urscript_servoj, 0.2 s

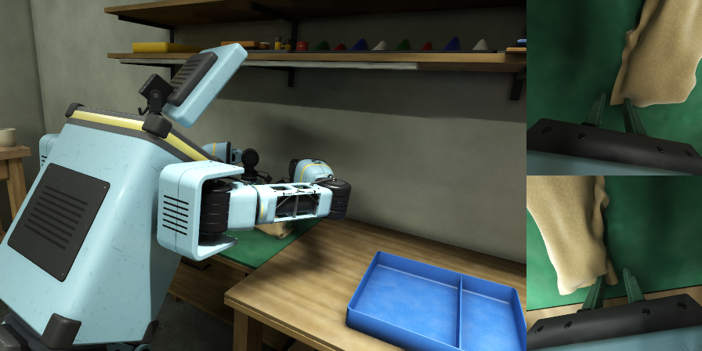R joints 118 32 -87 80 91 -90 -42, 591 -182 19, -7 5 -100, 100 0 -7, 32. L joints 119 8 -88 60 90 -90 -42, 610 31 19, -6 -4 -100, -100 8 6, 31. Torso joints 319. Base. Camera -428 -712 513, 81 53 -27, 56 -83 5
servoj([2.0599, 0.5520, -1.5138, 1.3911, 1.5829, -1.5770, -0.7329]) # right
rq_move(182) # right
servoj([2.0748, 0.1316, -1.5291, 1.0509, 1.5691, -1.5652, -0.7311]) # left
rq_move(184) # left
set_torso([0.319])
set_base([0.000, 0.000, 0.0000])

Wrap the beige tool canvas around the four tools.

servoj([2.0559, 0.5522, -1.5148, 1.3909, 1.5795, -1.5727, -0.7335]) # right
servoj([2.0718, 0.1332, -1.5300, 1.0549, 1.5672, -1.5628, -0.7288]) # left
set_base([0.000, 0.000, 0.0005])
